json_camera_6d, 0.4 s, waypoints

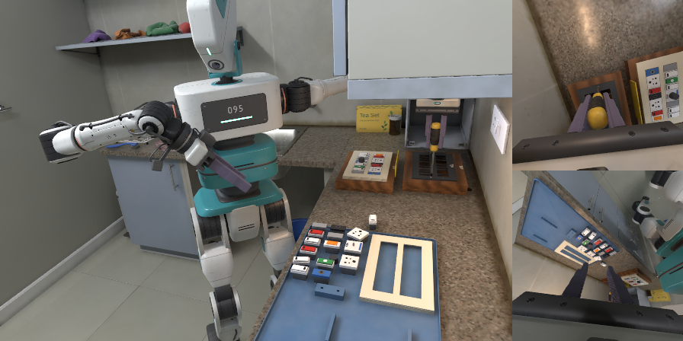R -35 28 913, 72 55 43, -27 -36 89, 46. L 625 -93 1286, 11 91 39, -87 -10 48, 29. Base. Camera 666, -11 -91 -39
{"right": {"position": [-0.035, 0.028, 0.913], "rotation": [-0.643, 0.758, 0.110, -0.268, -0.357, 0.895], "gripper": 0.046}, "left": {"position": [0.625, -0.093, 1.286], "rotation": [-0.480, 0.391, -0.785, -0.870, -0.098, 0.483], "gripper": 0.029}, "base": [0.000, 0.000, 0.000]}

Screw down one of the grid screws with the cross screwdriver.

{"right": {"position": [-0.035, 0.028, 0.913], "rotation": [-0.643, 0.758, 0.110, -0.268, -0.357, 0.895], "gripper": 0.046}, "left": {"position": [0.624, -0.092, 1.287], "rotation": [-0.981, 0.158, -0.111, -0.162, -0.358, 0.920], "gripper": 0.000}, "base": [0.000, 0.000, 0.000]}
